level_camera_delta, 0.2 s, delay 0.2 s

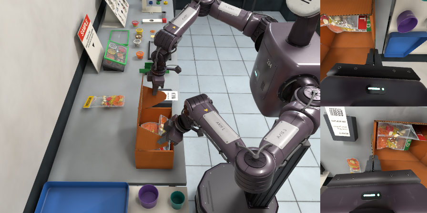R -14 832 917, -13 99 0, 14 2 -99, 2. L 16 856 651, -58 81 6, -13 -2 -99, 2. Base. Camera 1078, 1 71 70, 100 -2 0

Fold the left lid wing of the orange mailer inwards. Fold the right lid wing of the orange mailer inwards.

R521519490495519522498 L515525519505481524498 B500500500
